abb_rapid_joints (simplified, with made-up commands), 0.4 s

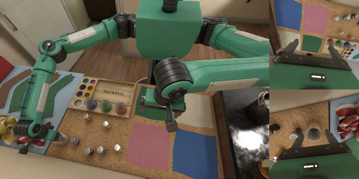R joints 94 49 -114 58 104 -74 6, 706 -523 87, 0 1 -100, -1 -100 -1, 78. L joints 112 16 -91 85 -69 97 -110, 578 3 375, 0 0 -100, 0 -100 0, 110. Torso joints 623. Base. Camera 762 -43 817, -51 -12 -85, -18 98 -3
T_ROB_R: MoveAbsJ [94.4,49.3,-114.3,57.9,104.3,-73.8,6.4], v10, fine, tool0;
T_ROB_R: g_MoveTo 77.9;
T_ROB_L: MoveAbsJ [112.4,16.3,-90.5,85.1,-69.1,97.4,-109.8], v10, fine, tool0;
T_ROB_L: g_MoveTo 110.0;
Set_torso [622.6];
Set_base [0.0,0.0,0.0];

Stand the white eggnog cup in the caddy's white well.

T_ROB_R: MoveAbsJ [91.9,48.0,-116.1,56.5,105.2,-70.4,6.5], v100, fine, tool0;
T_ROB_L: MoveAbsJ [112.3,16.3,-90.5,85.2,-69.1,97.3,-109.8], v10, fine, tool0;
Set_base [-0.1,0.1,0.0];
